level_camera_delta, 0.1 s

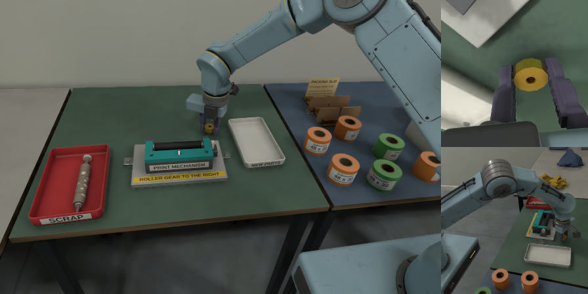R 14 487 661, 1 100 0, -94 1 34, 28. Camera 510, 4 64 77, 100 -7 0

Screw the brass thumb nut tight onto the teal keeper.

R499459497500499501490
